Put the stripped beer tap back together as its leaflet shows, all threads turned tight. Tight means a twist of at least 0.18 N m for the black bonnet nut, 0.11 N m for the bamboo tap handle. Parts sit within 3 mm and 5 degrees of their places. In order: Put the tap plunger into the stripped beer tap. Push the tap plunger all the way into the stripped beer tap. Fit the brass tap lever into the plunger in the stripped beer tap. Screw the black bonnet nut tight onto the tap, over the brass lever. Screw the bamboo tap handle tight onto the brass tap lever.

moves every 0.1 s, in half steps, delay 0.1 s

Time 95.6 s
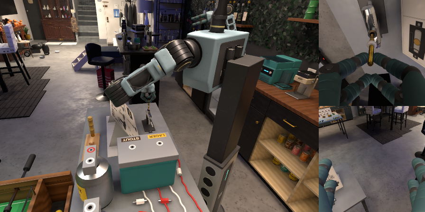C530 R562525601410535525529507596112t519434631i519566631m481566631r481434631e633573560 L488634510504594534400504501002t519507630i519489631m481493631r481504630e462582418

L499512496
L499512496
L500512496
L501512497
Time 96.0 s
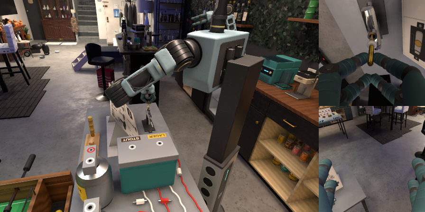C530 R562525601410535525529507596112t519434631i519566631m481566631r481434631e633573560 L487636510504594534400504501002t519507630i519489631m481493631r481504630e463582418

L501512497
L501512497
L500512496
L500512496
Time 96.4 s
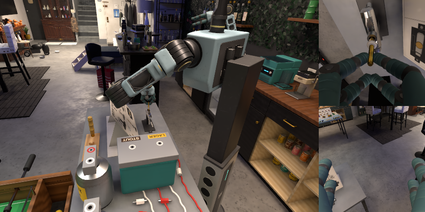C530 R562525601410535525529507596112t519434631i519566631m481566631r481434631e633573560 L488638510504594534400504501002t519507630i519489631m481493631r481504630e463583418

L499514496
L499514498
L499512498
L501512497
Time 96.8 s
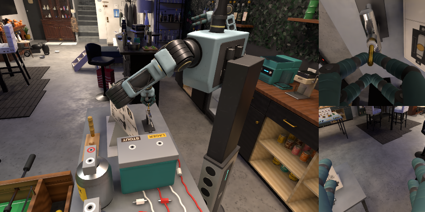C530 R562525601410535525529507596112t519434631i519566631m481566631r481434631e633573560 L487641510504594534400504501002t519507630i519489631m481493631r481504630e464584418

L501510497t500492497i500517492
L500508496
hold
L499504496
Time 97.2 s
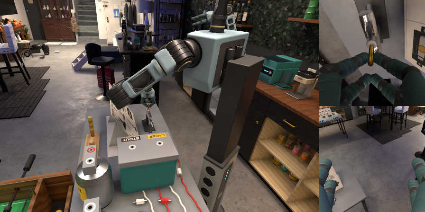C530 R562525601410535525529507596112t519434631i519566631m481566631r481434631e633573560 L488642510504594534400504501002t519508630i519490631m481493631r481504630e464584418

L499500498
hold
hold
hold
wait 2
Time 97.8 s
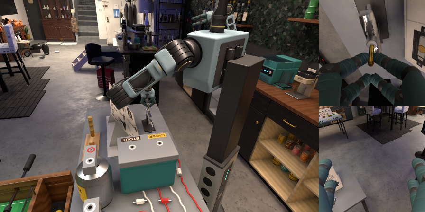C530 R562525601410535525529507596112t519434631i519566631m481566631r481434631e633573560 L488642510504594534400504501002t519508630i519490631m481493631r481504630e464584418

L499498496t500495498i500510496m500509496r500491496
Lt500499499i500502499m500502499r500498499
Lt500502500i500498500m500498500r500502500
Lt500504500i500496500m500496500r500504500
L501498497t500506500i500495500m500493500r500509500
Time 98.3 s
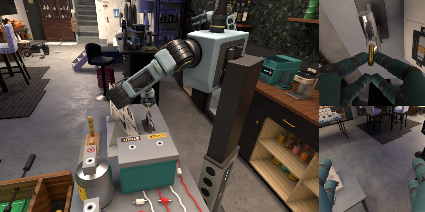C530 R562525601410535525529507596112t519434631i519566631m481566631r481434631e633573560 L487642510504594534400504501007t519510630i519487631m481491631r481507631e464584418

Li500495500
Li500498500r500506500
Lt500501501i500501500r500503500
L499486496t500503501i500499500m500496500r500504500
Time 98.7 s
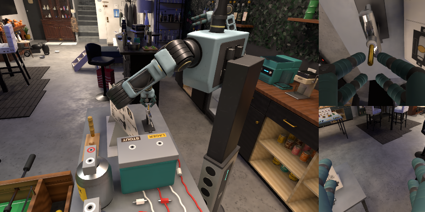C530 R562525601410535525529507596112t519434631i519566631m481566631r481434631e633573560 L488642510504594534400504501015t519515631i519484631m481485631r481515631e464584418

L497464493
L483442477498494501500t500503500i500497500m500496500r500504500
L460426451495484504500t500502500
L438420427492478512500t500502500i500498500m500498500r500503500
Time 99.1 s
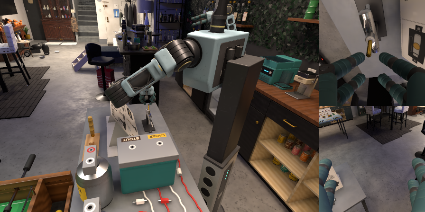C530 R562525601410535525529507596112t519434631i519566631m481566631r481434631e633573560 L485634507503594533400504497020t519518631i519482631m481481631r481518631e462580415

L422416412489474523500t500502500
L413416405487474528500t500502500i500498500m500498500r500502500
L407416400488476524500
L404420399490480519500t500502500i500497500m500498500r500502500
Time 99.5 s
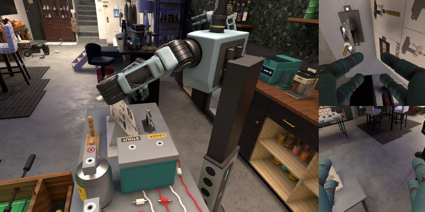C530 R562525601410535525529507596112t519434631i519566631m481566631r481434631e633573560 L470619492485595527402490483024t519521631i519480631m481480631r481521631e459569403

L402424398490482512500i500498500
L395430398491480510500t500502500i500498500m500498500r500502500
L390436400492480507500
L384450403492480507500t500502500i500498500m500498500r500502500
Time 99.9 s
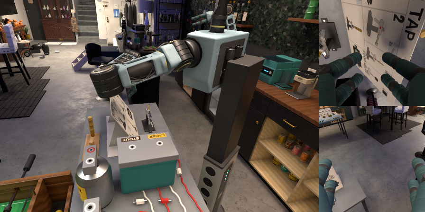C530 R561525601410535524529507596112t519434631i519566631m481566631r481434631e633573560 L452607475477595520405482473029t519523631i519477631m481478631r481523631e461554388

L380464404492482507500m500498500
L377490407493486509500t500502500i500498500m500498500r500502500
L376518410493490509500
L387554416491494510500t500502500i500498500m500498500r500502500
